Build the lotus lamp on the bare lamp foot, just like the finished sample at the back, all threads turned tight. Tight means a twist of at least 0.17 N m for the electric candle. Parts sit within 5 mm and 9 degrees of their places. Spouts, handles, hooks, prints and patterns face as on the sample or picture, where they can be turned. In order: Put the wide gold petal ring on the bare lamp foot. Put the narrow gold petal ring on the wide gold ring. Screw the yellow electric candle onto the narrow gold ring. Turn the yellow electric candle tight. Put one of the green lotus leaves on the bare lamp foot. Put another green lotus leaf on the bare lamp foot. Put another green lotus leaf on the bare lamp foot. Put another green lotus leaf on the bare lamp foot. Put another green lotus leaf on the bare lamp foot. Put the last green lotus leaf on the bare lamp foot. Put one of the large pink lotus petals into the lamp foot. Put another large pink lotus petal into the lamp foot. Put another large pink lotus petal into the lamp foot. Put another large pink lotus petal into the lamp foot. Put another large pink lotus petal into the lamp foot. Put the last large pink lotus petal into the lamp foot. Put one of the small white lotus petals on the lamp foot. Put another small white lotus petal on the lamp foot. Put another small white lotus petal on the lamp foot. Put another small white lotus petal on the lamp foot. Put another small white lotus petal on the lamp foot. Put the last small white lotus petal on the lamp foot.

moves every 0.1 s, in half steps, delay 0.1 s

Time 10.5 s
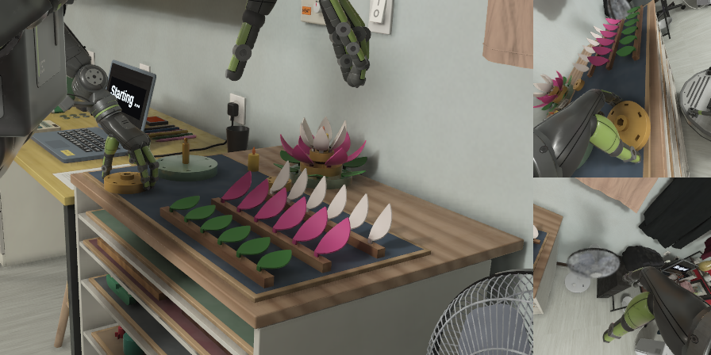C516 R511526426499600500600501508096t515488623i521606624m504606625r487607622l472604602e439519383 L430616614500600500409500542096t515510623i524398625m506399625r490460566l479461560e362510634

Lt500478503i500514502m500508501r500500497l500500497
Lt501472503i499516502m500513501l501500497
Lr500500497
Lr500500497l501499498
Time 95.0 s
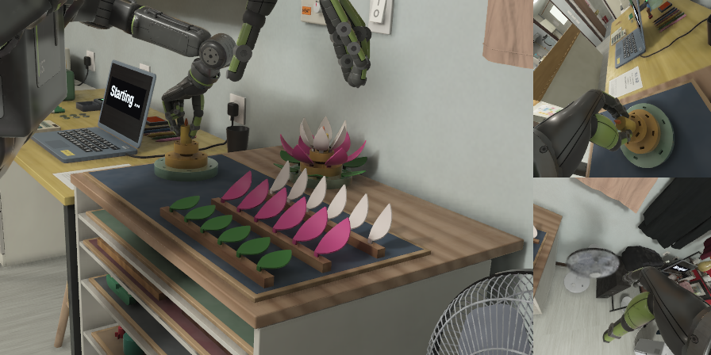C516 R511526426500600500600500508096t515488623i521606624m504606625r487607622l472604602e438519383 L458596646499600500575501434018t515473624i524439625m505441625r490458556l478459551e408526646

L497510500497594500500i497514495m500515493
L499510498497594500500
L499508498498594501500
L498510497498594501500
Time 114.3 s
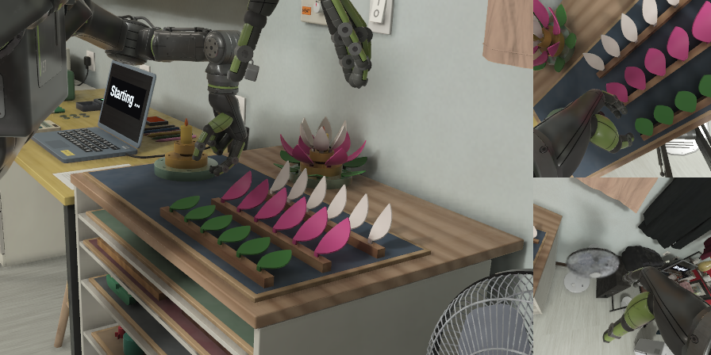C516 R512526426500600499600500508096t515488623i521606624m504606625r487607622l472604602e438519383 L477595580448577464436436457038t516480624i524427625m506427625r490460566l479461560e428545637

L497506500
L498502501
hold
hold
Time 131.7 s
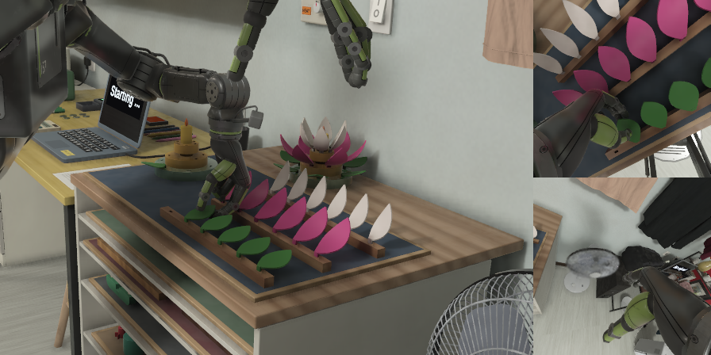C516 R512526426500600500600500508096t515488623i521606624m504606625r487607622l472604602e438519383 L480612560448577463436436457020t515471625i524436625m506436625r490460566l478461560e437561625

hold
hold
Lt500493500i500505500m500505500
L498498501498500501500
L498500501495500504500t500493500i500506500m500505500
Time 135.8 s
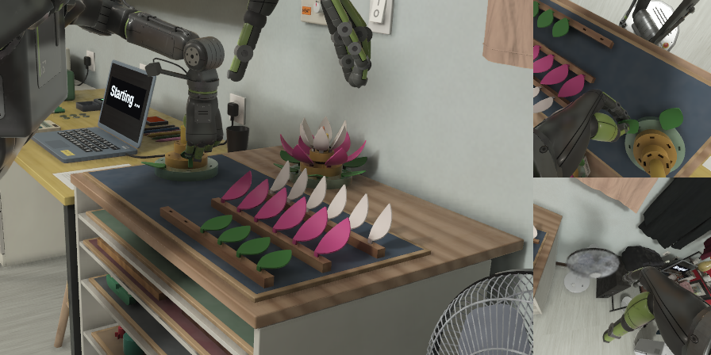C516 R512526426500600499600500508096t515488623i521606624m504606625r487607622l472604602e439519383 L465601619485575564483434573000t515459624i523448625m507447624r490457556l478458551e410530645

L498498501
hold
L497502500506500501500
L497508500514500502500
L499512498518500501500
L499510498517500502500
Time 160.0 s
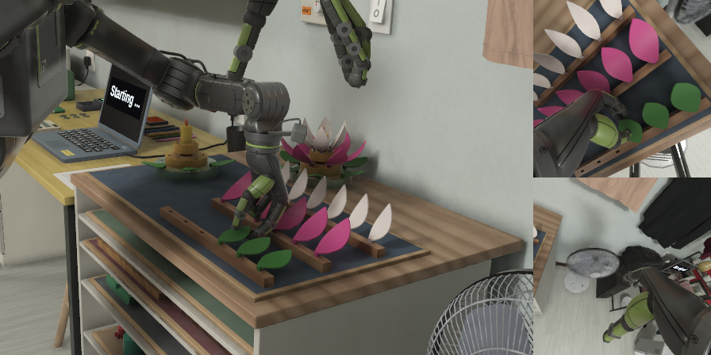C516 R511526426500600500600500508096t515488623i521606624m504606625r487607622l472604602e438519383 L497612535448577464436437456021t515471624i524436626m506436625r490460566l478461560e459561604

hold
L498498501498500501500t500495500i500506500m500505500
L498498501497500502500
L498500501495500504500t500495500i500506500m500505500
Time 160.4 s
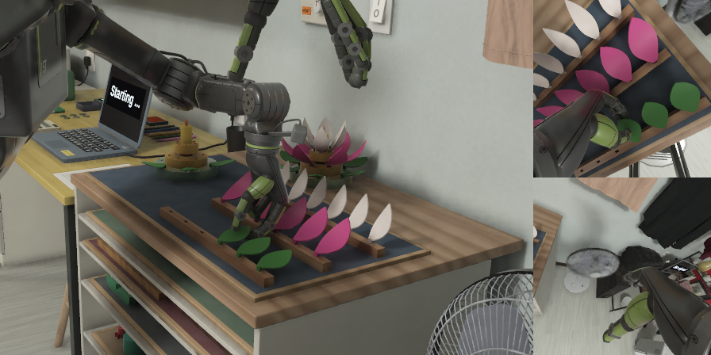C516 R512526426500600500600500508096t515488623i521606624m504606625r487607622l472604602e438519383 L497612535448577463437436456016t515469624i524439626m506438625r490460566l478461560e459561604

L500500503495500506500t500495500i500506500m500505500
L498500504496500508500t500496500i500506500m500505500
L500498503495500506500t500495500i500507499m500505500
L498498501493500508500t500495500m500505500
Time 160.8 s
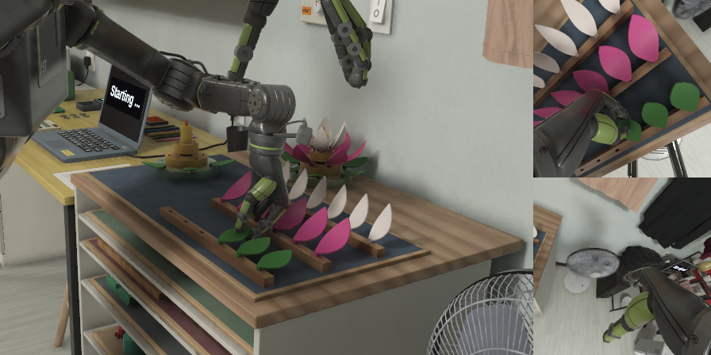C516 R512526426500600500600500508096t515488623i521606624m504606625r487607622l472604602e438519383 L497612535444573461440431459003t515464625i524446626m506445625r490460566l478461560e459561604

L500500503493500508500t500497499m500501499
L500500503496500505500t501491496i498504498m500503498r500500498l501500498
L498498501498500504500t502485494i497507497m499505497r500500497
L500494503496500505500t502483494i498508497m499506497r500500497l501500497
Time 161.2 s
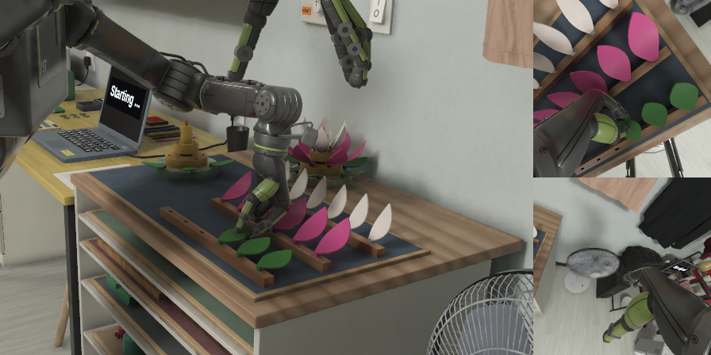C516 R512526426500600500600500508096t515488623i521606624m504606625r487607622l472604602e438519382 L497612535440568458444427461000t515462624i524448625m506447625r490460565l479461559e459562603

L501488504495500506500t502484494m499506497r500500497
L500474510493500510500i498509497r500500497l501500497
L500456517489500516500m500507497r500500497
L497438530491498512500r500500497l500500498
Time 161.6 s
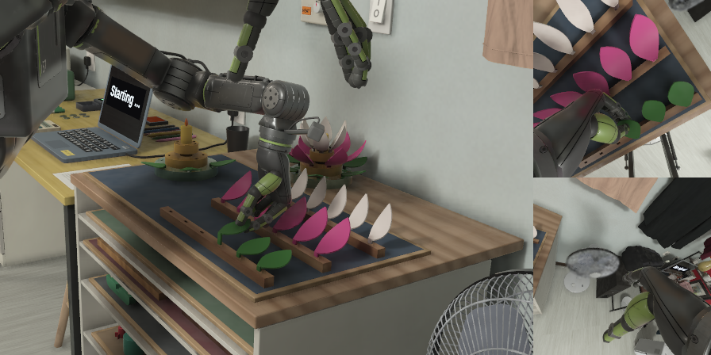C516 R512526426500600500600500508096t515488623i521606624m504606625r487607622l472604602e438519383 L497608536436562455449421465000t514461624i524449625m506447625r490460561l479461556e459561603

L494426542m500506497r500499497l500500498
L488436557e489466546
L486454571502498499500r500499498l500499498e482458559
L483476588503498498500e466458568
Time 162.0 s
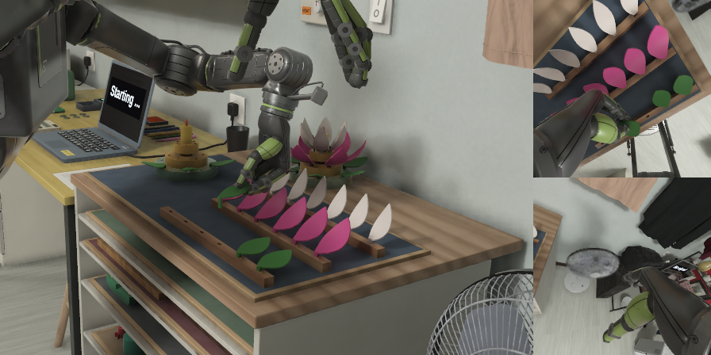C516 R512526426500600500600500508096t515488623i521606624m504606625r487607622l472604602e438519383 L496594546434559452452419466000t514461624i524450625m506448624r490459558l479461553e458555611

L481490602502498496500e452468566
L480496613504496495500r500499499l500499499
L478498621504496495500
L476500625505496496500
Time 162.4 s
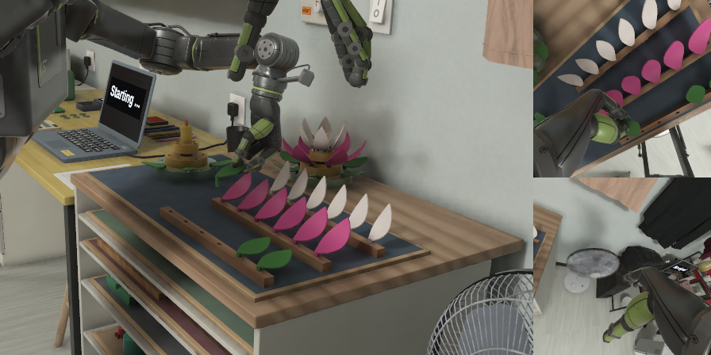C516 R512526426500600500600500508096t515488623i521606624m504606625r487607622l472604602e438519383 L492592569438562452450422463000t514461624i524450625m506448624r490458557l478459552e448548626

L478498624505496496500t503484494r499499499l500499499
L478498624505496494500
L478496624505496494500
L478498624504496495500
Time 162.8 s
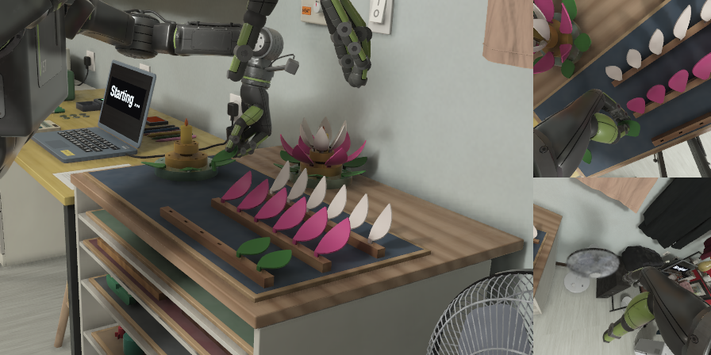C516 R511526426500600500600500508096t515488623i521606624m504606625r487607622l472604602e438519382 L488592597442566453448425458000t515461624i524450625m506448624r490458556l478458551e433542637

L481498624504496495500
L478498624506496495500
L480496623506496495500
L480496620505496494500
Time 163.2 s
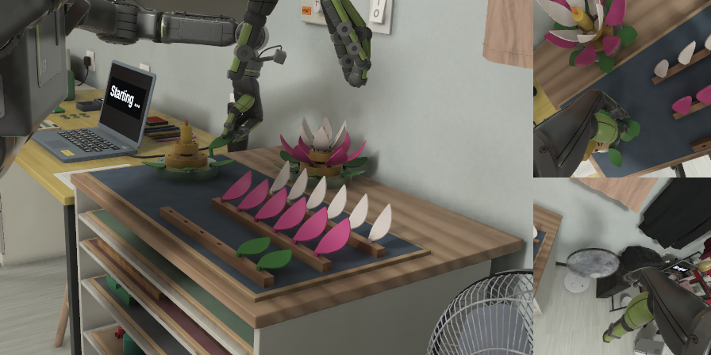C516 R512526426500600499600500508096t515488623i521606624m504606625r487607622l472604602e438519383 L484592625446570453447429454000t515461624i524450625m506448624r490458556l478458551e421535642

L479498616505496494500
L482500606506498495500
L486506591505498496500
L486522575503498498500
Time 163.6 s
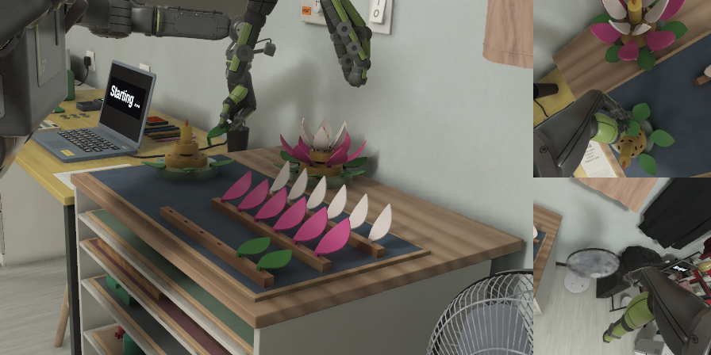C516 R511526426500600499600500508096t515488623i521606624m504606625r487607622l472604602e438519383 L480593650450573454446432451000t515461624i524450625m506448624r490458556l478458551e417532644

L488534561503498498500
L492530543503498498500
L493522528503498498500
L495514514
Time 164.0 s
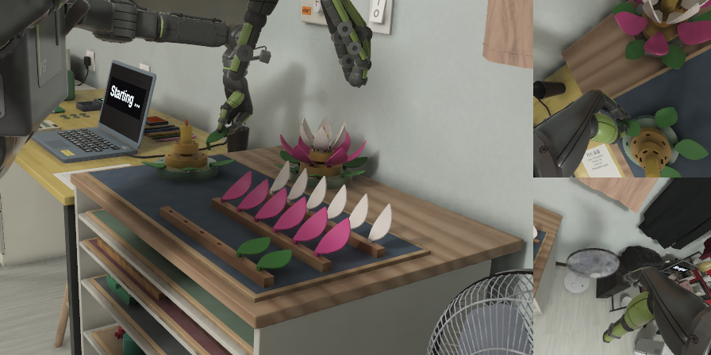C516 R512526426500600499600500508096t515488623i521606624m504606625r487607622l472604602e438519383 L479599663452575454446434449000t515461624i524450625m506448624r490458556l478458551e419534643

L498506504
hold
L499498498
hold
hold
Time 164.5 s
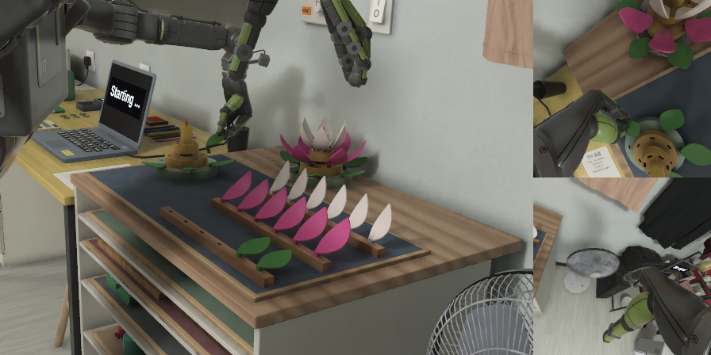C516 R512526426500600499600500508096t515488623i521606624m504606625r487607622l472604602e438519383 L478601664452575455446434448000t515461624i524450625m506448624r490458556l478458551e419535643

hold
hold
L499498496
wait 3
L499500498501498502500
L500504497504494505500
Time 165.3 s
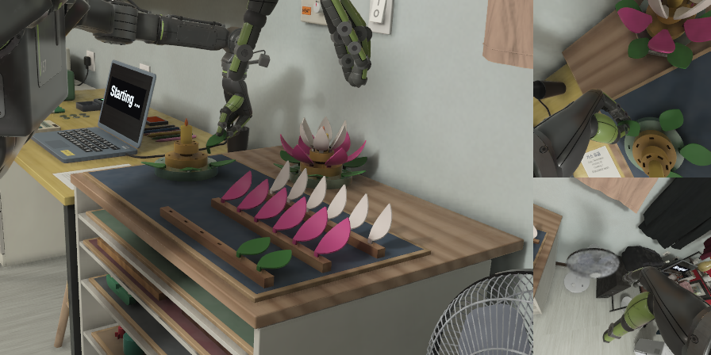C516 R512526426500600499600500508096t515488623i521606624m504606625r487607622l472604602e438519383 L478601664452575455446434448000t515461624i524450625m506448624r490458556l478458551e419535643

L500506497504492505500
L499504498502494503500
L499502498
L499500498501500502500
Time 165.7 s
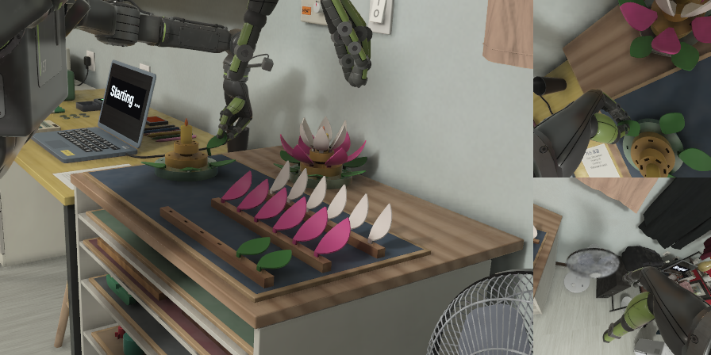C516 R512526426500600499600500508096t515488623i521606624m504606625r487607622l472604602e438519383 L479603664452575454450434444000t515461624i524450625m506448624r490458556l478458551e420536642

hold
hold
hold
L496502498
L493506498
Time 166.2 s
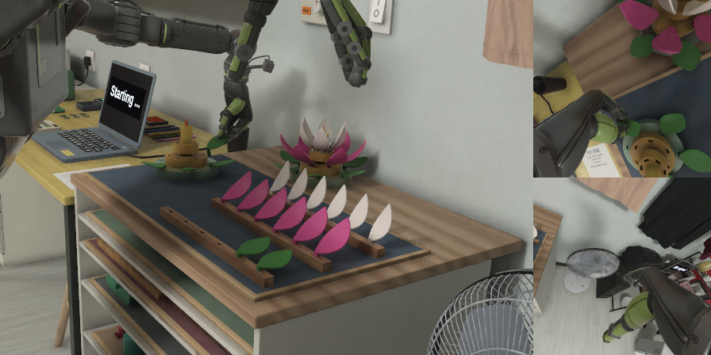C516 R512526426500600499600500508096t515488623i521606624m504606625r487607622l472604602e438519383 L479603664451575454451434444000t515461624i524450625m506448624r490458556l478458551e421536642

L493506498
L494506499
L494506499
L494506499
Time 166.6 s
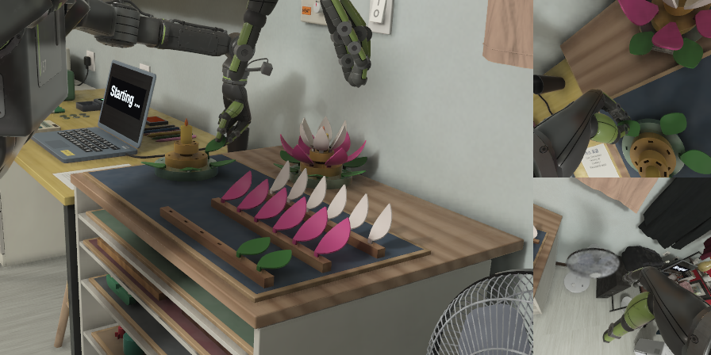C516 R511526426500600499600500508096t515488623i521606624m504606625r487607622l472604602e438519383 L478605664451575455451434444000t515461624i524450625m506448624r490458556l478458551e420537642

L497506500500502497500
L500506500502502493500
hold
hold
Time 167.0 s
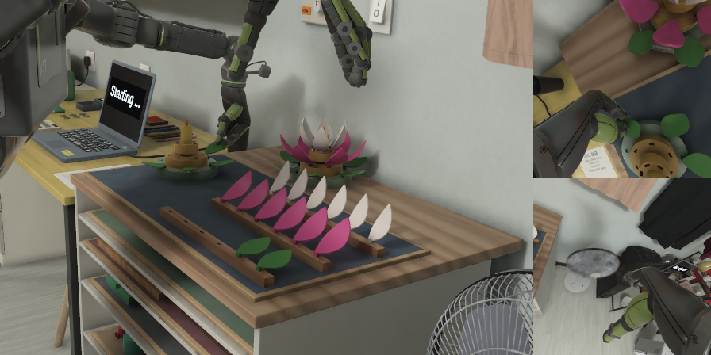C516 R512526426500600499600500508096t515488623i521606624m504606625r487607622l472604602e438519383 L478607664453576455449435444000t515461624i524450625m506448624r490458556l478458551e419537643

hold
hold
hold
L499500498510504490500t504474488i496513494m499510495r500500501l501500501
L498502497517506480500t506463479i495519490m498515491
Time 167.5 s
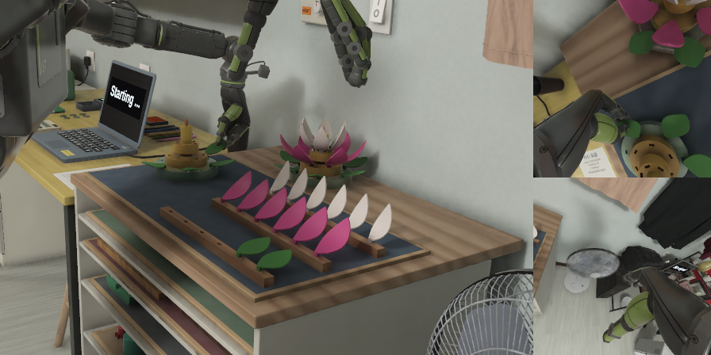C516 R512526426500600499600500508096t515488623i521606624m504606625r487607622l472604602e438519383 L478607664453576456448435444000t515461624i524450625m506448624r490458556l478458551e419537643

L496500495516506478500t507463478i495520489m498516490r500499500
L498502497513504480500t507463479i496521489m498517490
L500504497511502484500l500500499
L500506497509502486500i494520490
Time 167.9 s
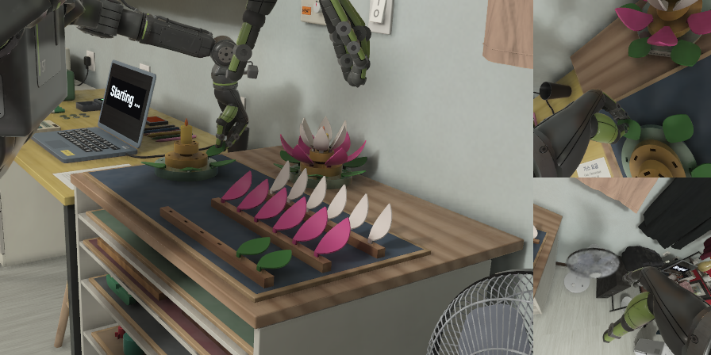C516 R511526426500600499600500508096t515488623i521606624m504606625r487607622l472604602e438519383 L478608663463587467438451440000t515459623i524450625m507447625r490457556l478458552e409531645

L500508500506502491500
L501510502502500496500
L501514502
L498516501
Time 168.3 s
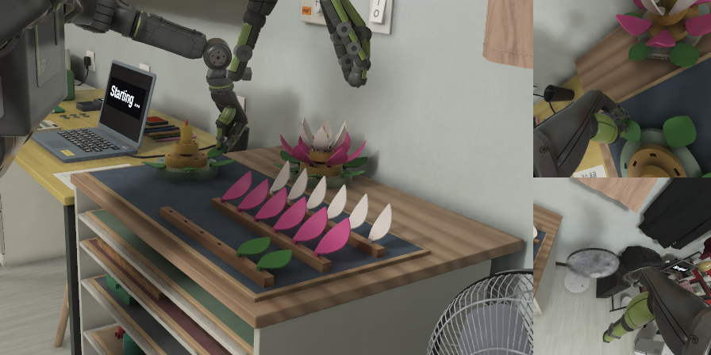C516 R511526426500600500600500508096t515488623i521606624m504606625r487607622l472604602e438519383 L479609663469590471434457438000t514459623i524449626m505447625r490457556l478458551e407530645

L498516501
L498516501
Li493523488
hold
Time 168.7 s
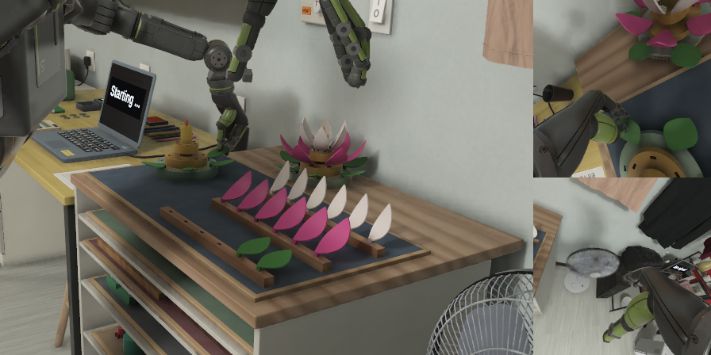C516 R511526426500600500600500508096t515488623i521606624m504606625r487607622l472604602e438519383 L479610664469590470434457438000t514459623i525448626m505447625r490457556l478458551e407530645

hold
hold
hold
hold
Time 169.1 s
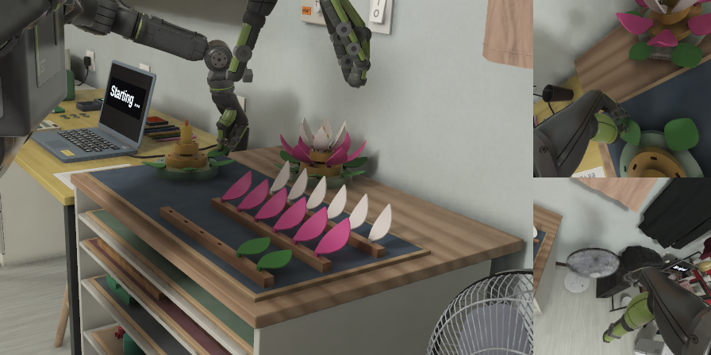C516 R511526426500600500600500508096t515488623i521606624m504606625r487607622l472604602e438519383 L479610664469590470434457438000t514459623i524447626m505447626r490457556l478458551e407530645

hold
Lt508464480i493525487m499519488
hold
hold
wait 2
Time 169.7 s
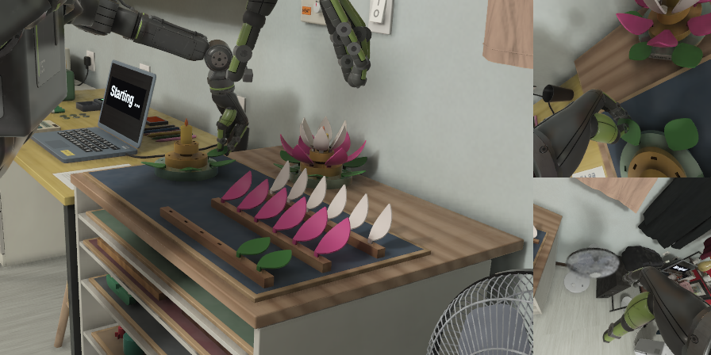C516 R511526426500600500600500508096t515488623i521606624m504606625r487607622l472604602e438519383 L479610664469590470434457438000t514459623i524447626m507447626r490457556l478458551e408530645

hold
hold
hold
hold
Lt509464480i492526486
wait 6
L496512498t508471485i493521490m498516490
L496510498t503488496i497508497m499506497
L499506498t500501500i500499500m500499500
L499502498t500503500i500497500m500497500
L498500497t500505500i500496500m500496500
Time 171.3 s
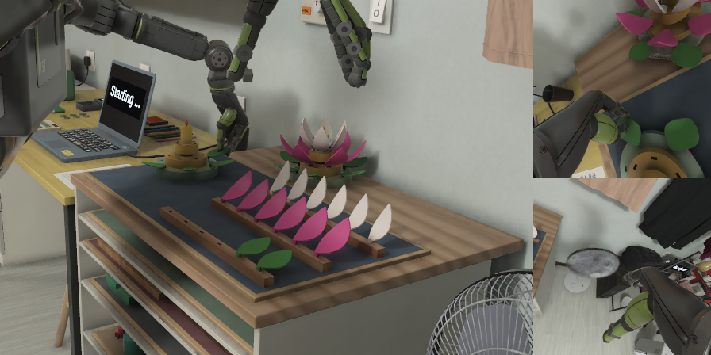C516 R511526426500600499600500508096t515488623i521606624m504606625r487607622l472604602e438519383 L479610664469590470434457438001t514461623i525444627m507445626r490457556l478458551e407530645

L497498500t501512501i499489499m500489499r500500503l500501501
L503492508498500504500t501513501i499489498r500502506l501502505
L510484513493500508500t501507501i499494499m500495500r500501503l500502504
L518470511485500514500t501500500i499500500r500502505l500500504
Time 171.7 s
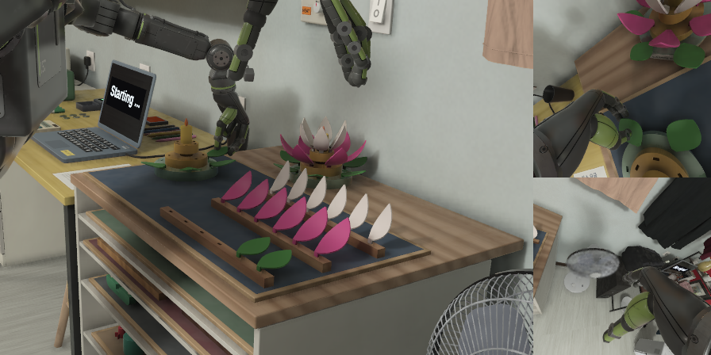C516 R511526426500600499600500508096t515488623i521606624m504606625r487607622l472604602e438519383 L480609665467589469435455439023t515473624i524434625m507435625r490458560l478460554e408531645

L524454505482500519500t500497500m500501500r500501504l501501504
L521442484486502515500r500502503l501501504
L514440462493502508500r500500502
L510454443498502504500r500500502e498482504
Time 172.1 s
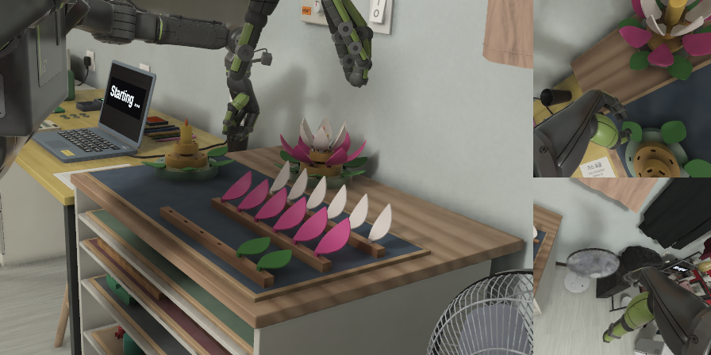C516 R512526426500600499600500508096t515488623i521606624m504606625r487607622l472604602e438519383 L484599664458581460440442445020t515471624i523435626m507435626r490460564l479461559e418535643

L512474429
L515488414498502501500
L520496403498504501500
L523496390498504501500
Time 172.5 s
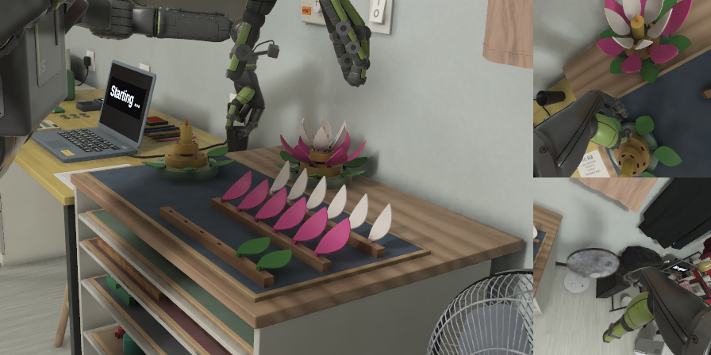C516 R511526426500600499600500508096t515488623i521606624m504606625r487607622l472604602e438519382 L487594647456581460440441446020t515471624i523435626m507435626r490460566l479461559e417533644

L524496382498504501500
L524494382498504501500
L524494382498504501500
L524496382498504501500e552522479
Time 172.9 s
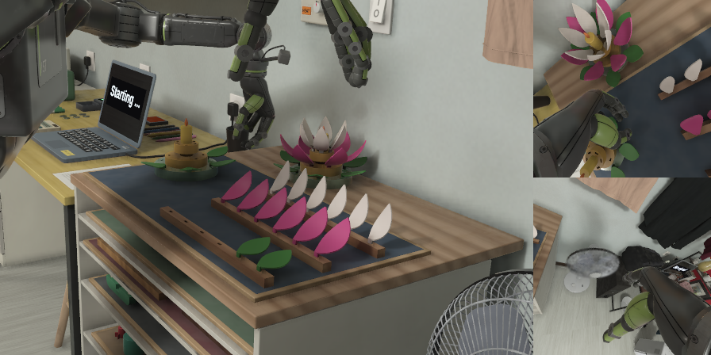C516 R512526426500600499600500508096t515488623i521606624m504606625r487607622l472604602e438519383 L493594621454580461439440448020t515471624i523435626m507435626r490460566l479461559e423537642

L524496382498504501500
L524494382498504501500
L524496382498504501500
L524496382498504501500
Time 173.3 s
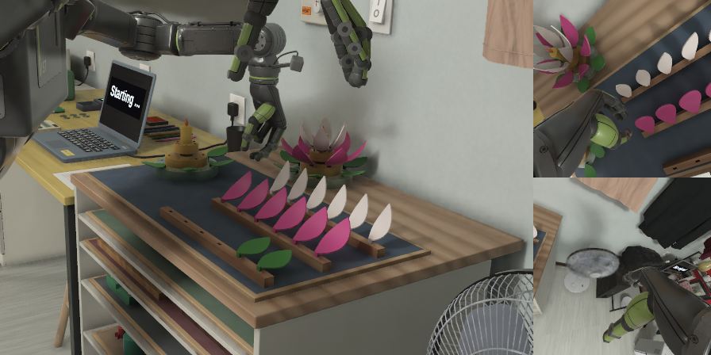C516 R512526426500600499600500508096t515488623i521606624m504606625r487607622l472604602e438519383 L498593595452579462438439451020t515471624i523435626m507435626r490460566l479461559e435542636

L524496382498504501500
L524496382
L525496384498504501500e572512433
L524494385498504501500
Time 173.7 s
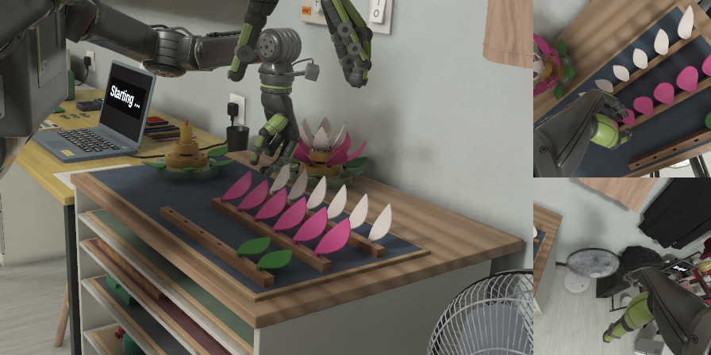C516 R512526426500600499600500508096t515488623i521606624m504606625r487607622l472604602e438519383 L504592568450578463438438453020t515471624i523435626m507435626r490460566l479461559e450548624

L524494385498504501500
L521496394
L519500406498502501500
L516510421498502501500
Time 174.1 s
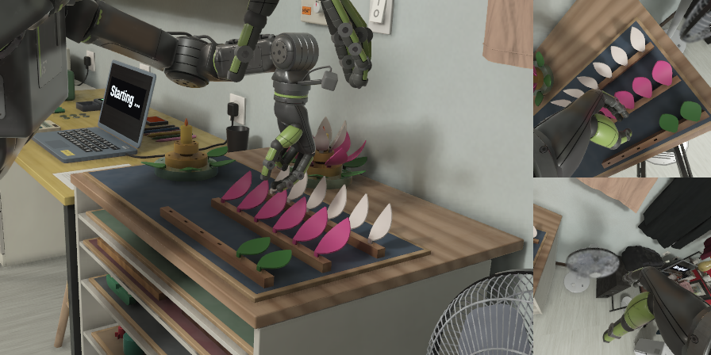C516 R512526426500600500600500508096t515488623i521606624m504606625r487607622l472604602e438519383 L510592541448577464437436455020t515471624i523435626m507435626r490460566l479461559e466551603

L514518435
L510514450499502498500
L505508464
L503506478
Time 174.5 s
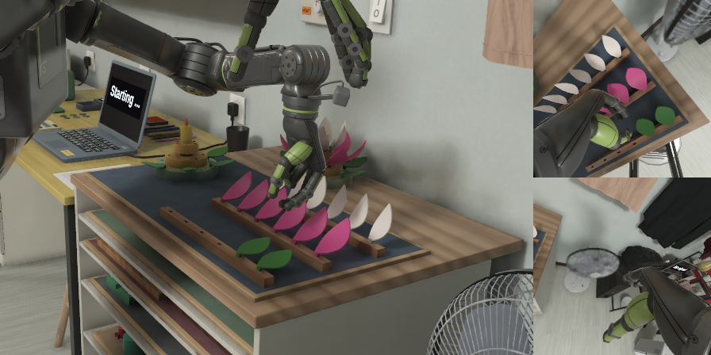C516 R512526426500600500600500508096t515488623i521606624m504606625r487607622l472604602e438519383 L512595529447577464437436456020t515471624i523435626m507435626r490460566l479461559e470552594

L502510489
L498510497498500501500
L497506500
hold
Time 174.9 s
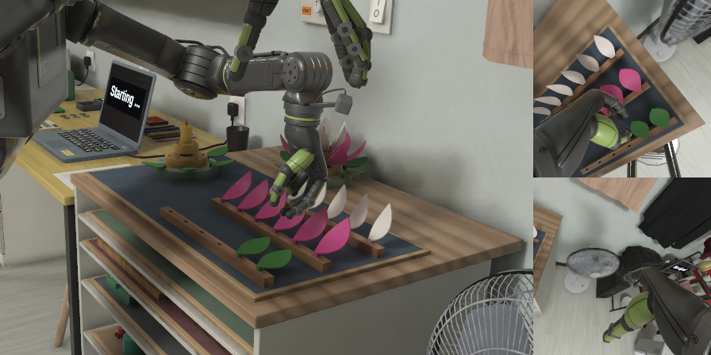C516 R512526426500600500600500508096t515488623i521606624m504606625r487607622l472604602e438519383 L513597526446576464437435457020t515471624i523435626m507435626r490460566l479461559e471553591

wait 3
L498498504
L498498507
hold
hold
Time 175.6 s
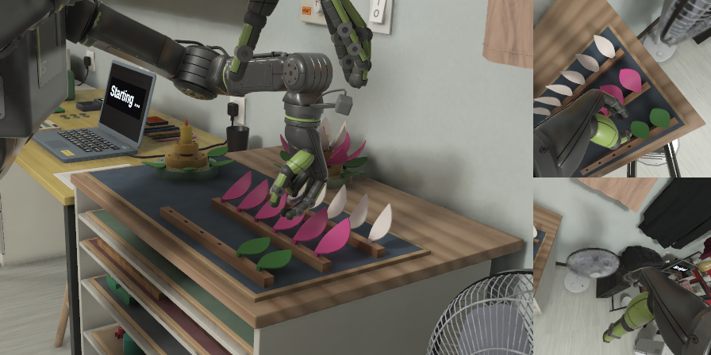C516 R512526426500600500600500508096t515488623i521606624m504606625r487607622l472604602e438519383 L513597527447576464437436457020t515471624i523435626m507435626r490460566l479461559e471553591

hold
L496506501
L494518499500500497500
L490532497
L486544495
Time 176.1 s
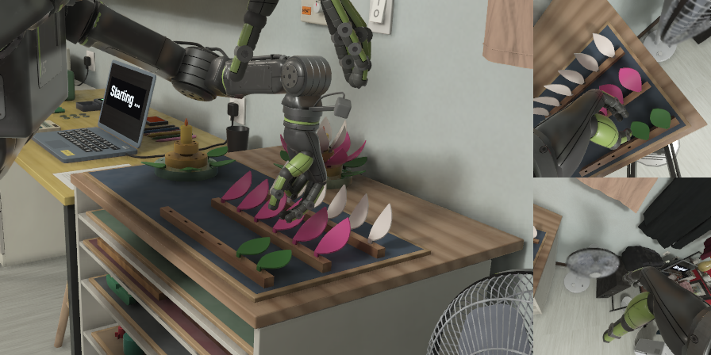C516 R512526426500600500600500508096t515488623i521606624m504606625r487607622l472604602e438519383 L512599527447577464436436457020t515471624i523435626m507435626r490460566l479461559e470554591

L482544493500498497500
L478538491e492514499
L477526490
L479516488
